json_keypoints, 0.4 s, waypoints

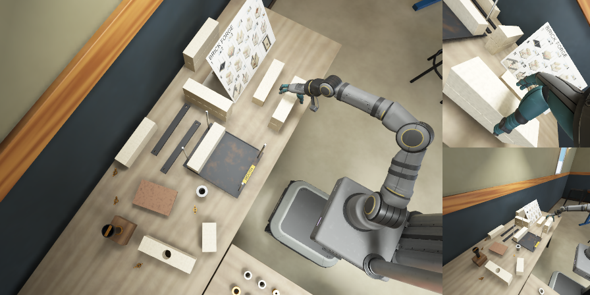R 524 -286 149, 0 -5 -100, 100 2 0, 81, tips 13 -11 103, 18 89 104, 3 90 105. Base. Camera 511 329 1243, 14 -23 -96, -86 -51 0
{"arm": {"points": [524.0, -280.1, 269.0, 473.7, -287.0, 149.2, 574.3, -285.2, 149.1], "thumb": [13.2, -11.0, 102.9], "index": [17.7, 88.8, 104.0], "middle": [3.5, 90.0, 105.2]}, "base": [0.0, 0.0, 0.000]}

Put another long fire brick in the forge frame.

{"arm": {"points": [523.7, -280.2, 265.8, 473.4, -287.1, 146.0, 574.0, -285.3, 145.9], "thumb": [13.3, -11.1, 102.8], "index": [17.7, 89.3, 105.1], "middle": [3.5, 90.3, 105.2]}}
